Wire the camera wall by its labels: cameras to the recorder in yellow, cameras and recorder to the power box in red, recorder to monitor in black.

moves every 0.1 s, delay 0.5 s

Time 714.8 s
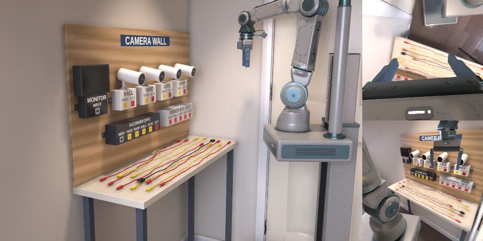C512 R585531742500600500496500400110e645464678

hold
B501500505
B504500517
B507500534
B511500551
R499500499 B513501562
B515501569
B515501570
B514501567
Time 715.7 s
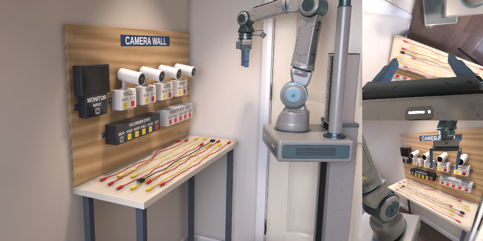C512 R581531739500600499500499400110e643464679

B512501560
B510501548
B508500532
B504500515
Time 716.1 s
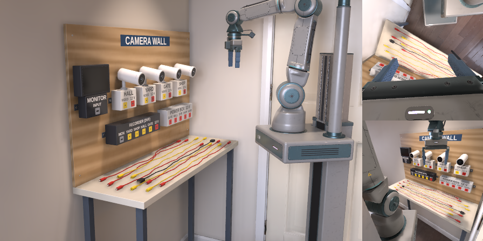C512 R564531725500600500520500402110e637464678

R501500501
hold
hold
R499500500
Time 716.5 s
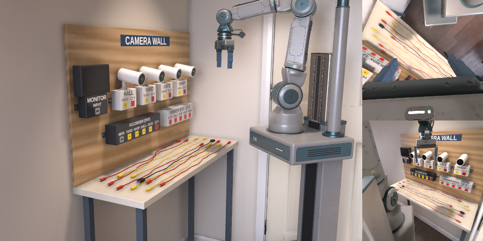C512 R553531712500600500534500406110e633464677

hold
hold
hold
R497516509
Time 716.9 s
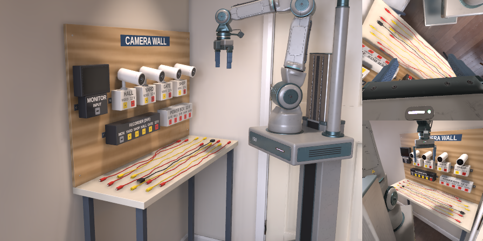C512 R553531712500600500535500406110e633464677

R494534519
R491544526
R490547527
R491548527501501500500
R491547528502503501460
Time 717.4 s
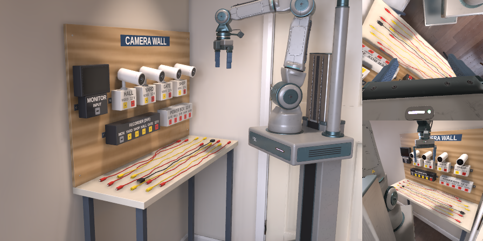C512 R553533713500600500535500406110e631464677

R491543527504509502460
R492539525506515503460
R493536522507518503467
R493534521506519504500
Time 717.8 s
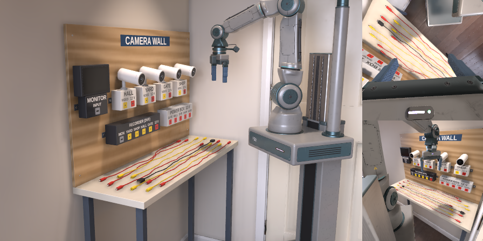C512 R548553725501600499534499406110e615463677

R493532520506519504500
R494530519506518505500
R493528517505518506500
R494528517504518506500
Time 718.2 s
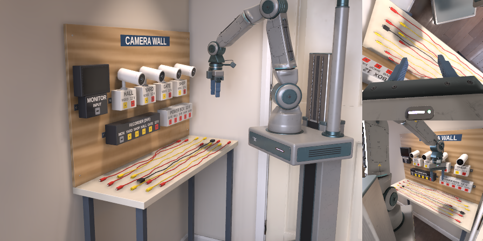C512 R545571735498600507516507402041e598465678

R494527517504517506500
R494526517504517507500
R494525517505517509500
R494525517505517509500
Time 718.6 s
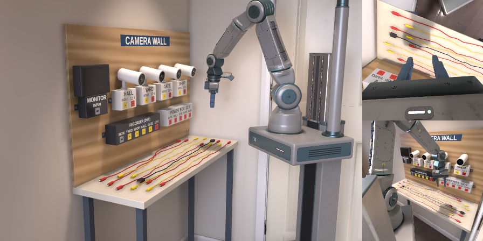C512 R542584744494599515488515402041e585469680

R494524516505516509500
R494524516505515510500
R494523516506515511500
R494522517506515511500
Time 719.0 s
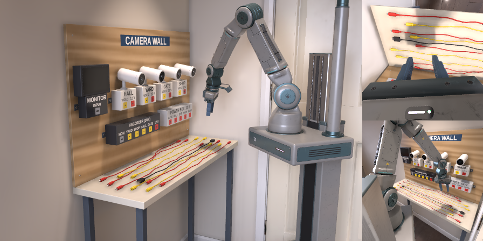C512 R539596751489597524461518410041e575475685

R494522518506514511500
R494521519507514511500
R493520520508514512500
R491520520508513512500
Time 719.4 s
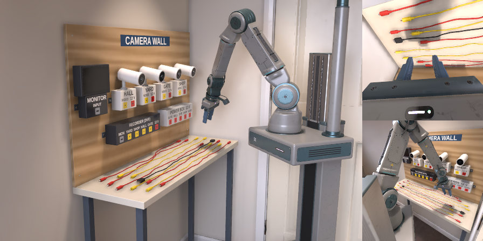C512 R536606758482592534438517423041e570479695

R491519523508513511500e497525535
R491518524508514511500
R486516524509514511500
R480513524509513510500
